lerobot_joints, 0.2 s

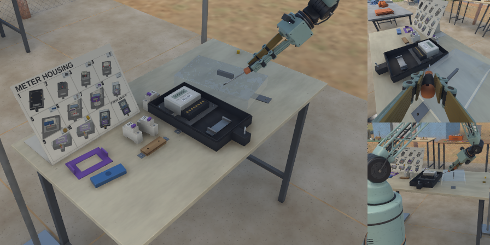R joints 38 48 100 62 59 45, 796 -272 165, 40 64 -66, 79 -60 -11, 31. Torso joints 158. Camera 82 963 966, 52 -58 -62, -74 -67 0
{"j1.pos": 37.8, "j2.pos": 48.2, "j3.pos": 100.4, "j4.pos": 61.6, "j5.pos": 58.6, "j6.pos": 45.5, "grip.pos": 18, "t1.pos": 157.6}

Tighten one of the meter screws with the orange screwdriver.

{"j1.pos": 31.4, "j2.pos": 44.5, "j3.pos": 97.6, "j4.pos": 44.9, "j5.pos": 54.6, "j6.pos": 54.5, "grip.pos": 0, "t1.pos": 157.6}
